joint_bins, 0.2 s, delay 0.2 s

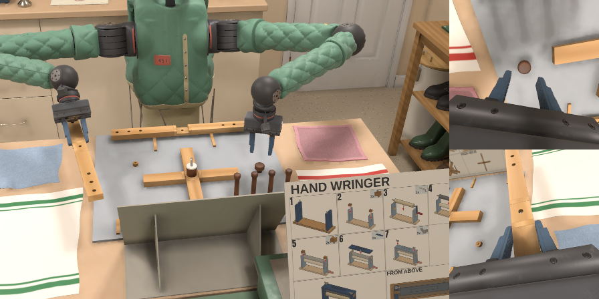R joints 104 74 -94 128 -119 58 51, 734 -337 124, 76 18 -63, 22 -98 -1, 40. L joints 111 44 -104 98 -76 89 30, 804 223 93, 0 0 -100, -38 -93 0, 46. Torso joints 501. Base. Camera 2182 -135 1060, -81 14 -56, 15 99 3

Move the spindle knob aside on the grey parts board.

128 128 128 128 128 128 128 69 125 128 127 129 126 126 128 108 128 128 128 128
